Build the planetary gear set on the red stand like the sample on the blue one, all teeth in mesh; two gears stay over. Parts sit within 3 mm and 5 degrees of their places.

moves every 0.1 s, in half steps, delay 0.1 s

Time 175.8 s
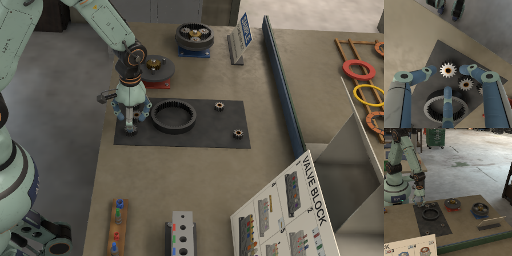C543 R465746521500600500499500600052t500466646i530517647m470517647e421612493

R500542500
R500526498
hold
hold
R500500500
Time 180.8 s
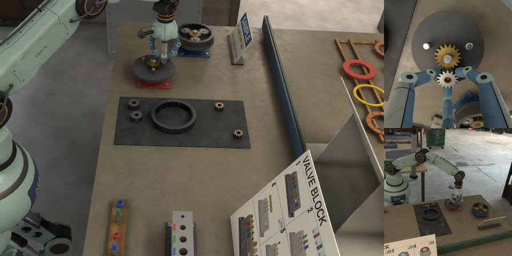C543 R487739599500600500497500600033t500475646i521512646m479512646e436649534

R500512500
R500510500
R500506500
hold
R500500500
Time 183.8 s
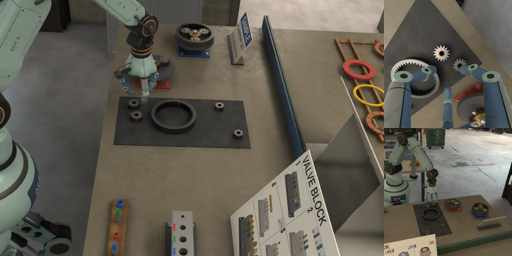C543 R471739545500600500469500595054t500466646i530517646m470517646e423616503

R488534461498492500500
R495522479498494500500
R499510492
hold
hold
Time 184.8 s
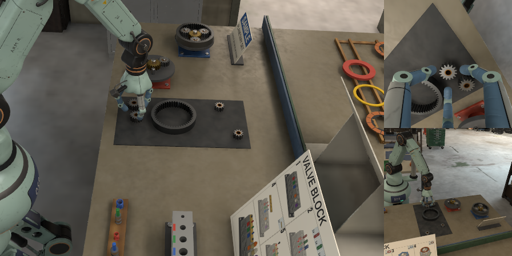C543 R468747537500600500464500593054t500466646i530517646m470517646e425617501

R500532500
R498520500
hold
R500500500
hold
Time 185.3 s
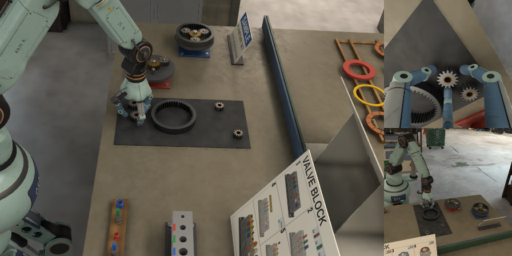C543 R468753537500600500464500593054t500466646i530517646m470517646e429620504

Rt500504500i496498500m504498500
hold
Rt500504500m504498500
Rt500504500i497498500m504498500
Rt500504500i497498500m504498500
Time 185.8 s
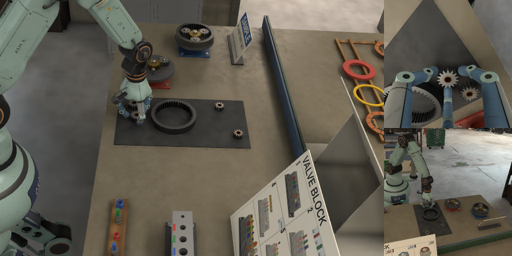C543 R468753537500600500464500593045t500470646i527515646m474515646e429620504

Rt500504500i497498500m504498500
Rt500504500i497498500m504498500
Rt500499500i497498500m504498500
Ri497498500m499500500
Rt500506498i494497498m507496497
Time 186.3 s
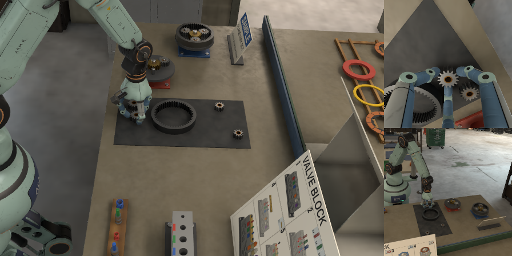C543 R468753537500600500464500593038t500473647i524513646m478513647e429620504

Rt500513496i486493494m514492493
Rt500518493i480489490m521488489
R500496500
R500476500t500515494
R500450502500502500500
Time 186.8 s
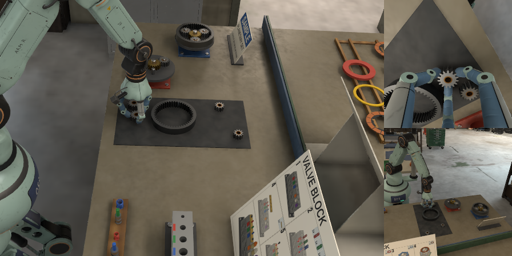C543 R468752537500600500464500593033t500475646i522512646m479513646e429620504

R500424512500506500500
R501412528500510500500
R501424559500514500500
R502444587500514502500
R503468605500514502500
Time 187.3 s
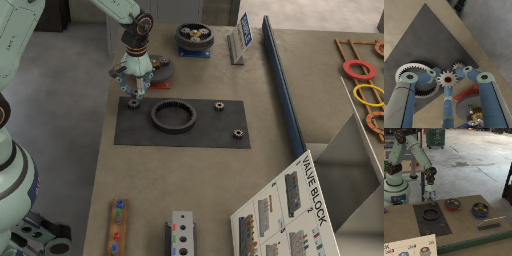C543 R468733546500600500472500596033t500475646i522512646m479512646e420614500

R504486611500516500500
R504494611500516500500
R502492615502514500500
R502494613502514500500
R502496611502516500500
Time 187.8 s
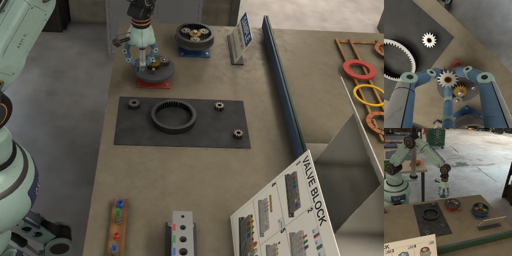C543 R469729576500600500485500599033t500475646i522512646m479512646e423622515

R502504599502516500500
R503512583502514500500
R503522554502510500500
R500528526
R501518506
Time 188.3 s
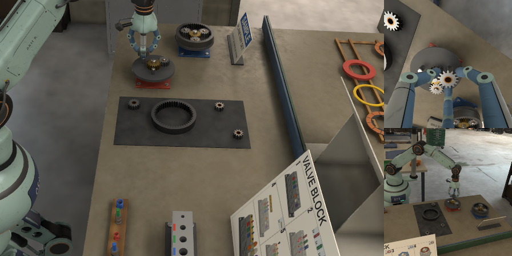C543 R469733598499600500497500600033t500475646i522512646m479512646e426635530

R500506500i481490491m519489491
hold
hold
hold
R500504498498502500500
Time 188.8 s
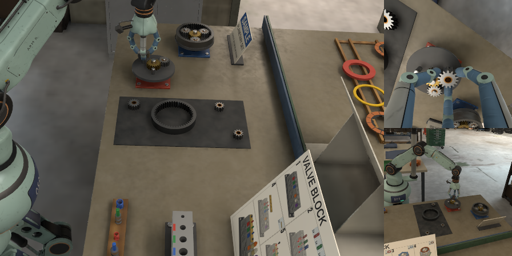C543 R469734598500600500497500600033t500476646i522512646m479513646e427636531

R500508498498504500500
R500508500
R500508500
R500510500
R500512500
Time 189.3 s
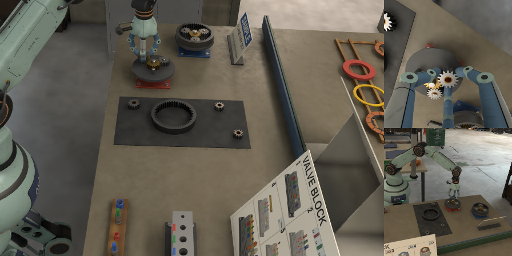C543 R469736598499600499499501600033t500476646i522512646m479513646e427637531

R500516500
R500516500
R500516500
R500514500
R500510500
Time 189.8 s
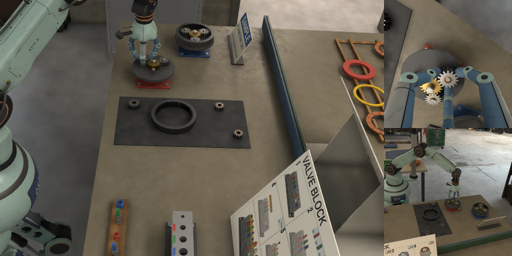C543 R469741598499600499499501600033t500476646i522512646m479513646e428639532

R500504500
R500502500
hold
hold
Rt500508497i490495496m510495496
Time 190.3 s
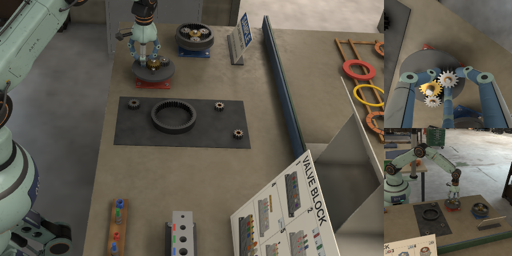C543 R469741598499600499499501600033t500476646i522512646m479513646e428640533

Rt500501500i499500500m501500500
Rt500498500i502501500m498501500
Rt500496500i503502500m497502500
R500504500t500492500i506504500m493504500
Rt500492500i507504500m492504500
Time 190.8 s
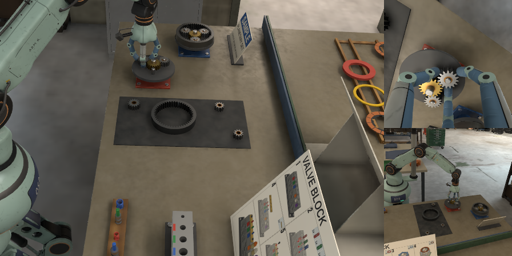C543 R469742598499600499499501600040t500472646i524514646m476514646e428640533

Rt500495500
Ri504502501m494503501
R500490500m495502501
R500470500498500500500i500500501
R500452488i499499500m500500501
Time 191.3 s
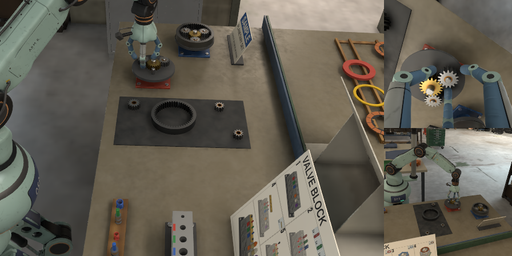C543 R469740598499600499499501600056t500466646i531518647m468518647e428639532

R496444464500502500500m502499500
R494454438
R492480414500502500500
R490504402500502500500m501499500
R490516400500504500500
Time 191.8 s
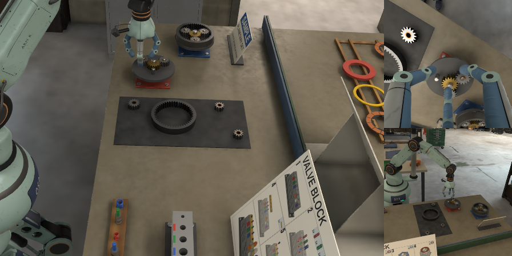C543 R468731583500600500500500600054t500466646i530517647m469518647e425628522

R491526404
R491536406498502500500
R493542418498504500500
R493544432500504500500
R494540450
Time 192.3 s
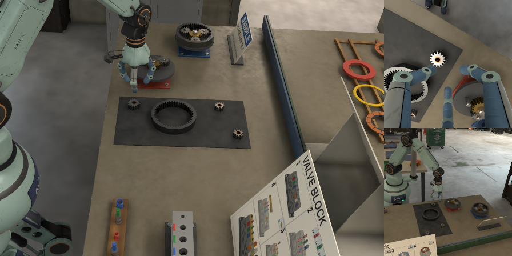C543 R466739559500600500503500600053t500466646i530517647m470517647e423619510

R497530466500502500500
R499520480
hold
hold
hold
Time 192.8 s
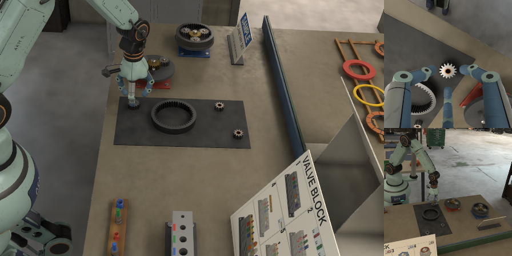C543 R465745552500600500505500600053t500466646i530517647m470517647e424619508

hold
hold
R500516500
R500532500
R500538500
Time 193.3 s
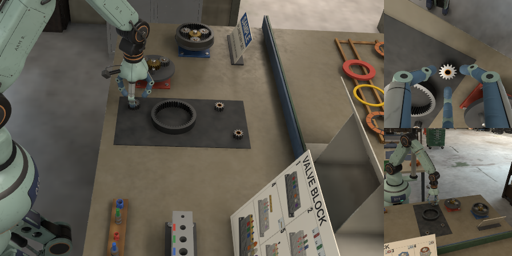C543 R465747552500600500505500600053t500466646i530517647m470517647e425620508

R500534500
R500520500
R500506500
hold
hold
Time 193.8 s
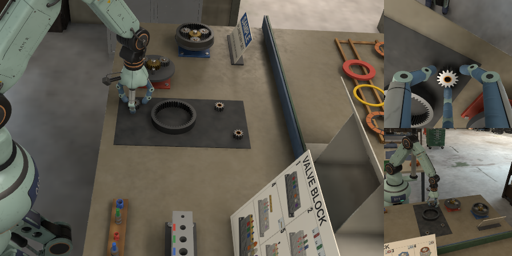C543 R465753552500600500505500600053t500466646i530517647m470517647e428623511

Rt500504501i495498500m505498500
hold
Rt500505500i495497500m505497500
Rt500506500i495497500m505497500
Rt500506500i496497500m505497500
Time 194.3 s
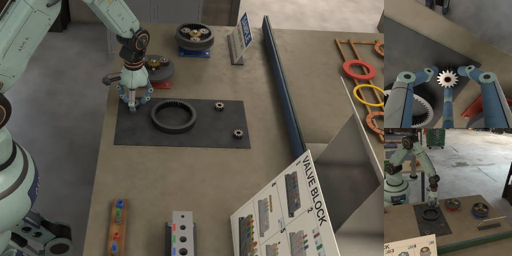C543 R465753552500600500505500600043t500470647i525515647m475515647e428623511

Rt500506500i495497500m505497500
Rt500500499i499499500m502499500
Rt500507497i492495496m508495496
Rt500514494i484491492m516491492
Rt500519492i479488488m521488488
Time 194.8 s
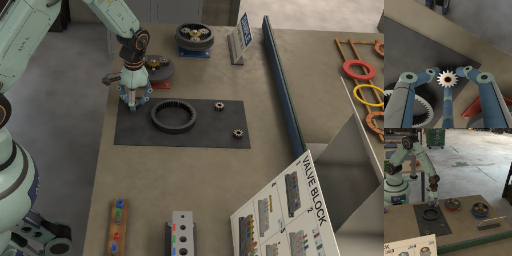C543 R465753552500600500505500600035t500474647i522513647m478512647e428623511

R500486500i480489490
R500464500t500516493
R501440504m520488490
R506420513500498500500
R516416534500496500500
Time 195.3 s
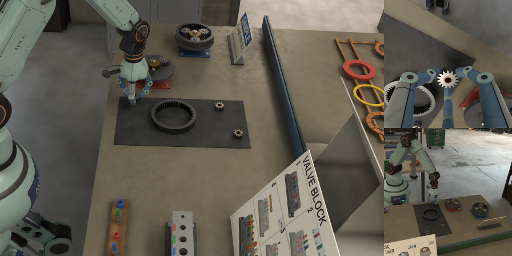C543 R465744553500600500504500600033t500475646i521512646m479512646e425620508

R526428561498496500500
R537452581498496500500
R544472594500494500500
R541490591
R535506581502496500500
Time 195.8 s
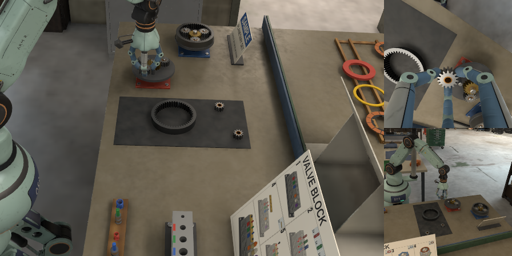C543 R474730572500600499500501600033t500475646i521512646m479512646e425622513

R528518558502496500500
R516526534
R506522513500498500500
hold
hold
